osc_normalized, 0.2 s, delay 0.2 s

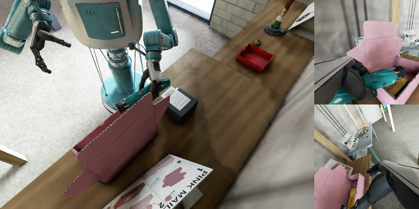R 485 -96 1075, 59 72 -36, 59 -69 -42, 96, tips 15 -12 123, 21 106 124, 4 106 125. L 555 203 928, 43 -45 -78, -84 -52 -17, 39, tips 15 -16 125, 21 -71 125, 4 -70 125. Base. Camera 977 239 1516, -53 2 -85, 4 100 -1

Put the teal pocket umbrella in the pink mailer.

[0.000, 0.000, 0.000, 0.000, 0.000, 0.000, -1.00, 0.000, 0.000, 0.000, 0.000, 0.000, 0.000, 0.000, 0.000, 0.000, 0.222, -0.201, 0.000, 0.008, -0.017, 0.094, 0.48, 0.000, 0.000, 0.000, 0.000, 0.000, 0.000, 0.000, 0.000, 0.000, 0.000, 0.000, 0.000]
